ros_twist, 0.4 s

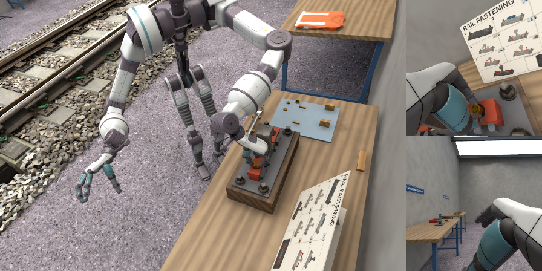R 613 -670 274, 77 -22 -60, 21 -79 57, 119, tips 21 -14 152, 30 130 154, 6 130 155. L 780 -39 191, 0 0 -100, -60 -80 0, 8, tips 21 -37 153, 24 -76 154, 9 -54 90. Base. Camera 1362 -418 1112, -67 20 -71, 44 88 -17

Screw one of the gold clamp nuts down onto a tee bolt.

right_twist: {linear: {x: 0.000, y: 0.000, z: 0.000}, angular: {x: 0.00, y: 0.00, z: 0.00}}
right_gripper: {position: 0.119}
right_thumb: {thumb_x: 0.000, thumb_y: 0.000, thumb_z: 0.000}
right_index: {index_x: 0.000, index_y: 0.000, index_z: 0.000}
right_middle: {middle_x: 0.000, middle_y: 0.000, middle_z: 0.000}
left_twist: {linear: {x: 0.003, y: -0.002, z: -0.001}, angular: {x: 0.01, y: 0.00, z: -1.16}}
left_gripper: {position: 0.000}
left_thumb: {thumb_x: 0.003, thumb_y: -0.003, thumb_z: -0.003}
left_index: {index_x: 0.003, index_y: 0.008, index_z: -0.004}
left_middle: {middle_x: 0.000, middle_y: -0.001, middle_z: -0.008}
cmd_vel: {linear: {x: 0.000, y: 0.000}, angular: {z: 0.000}}
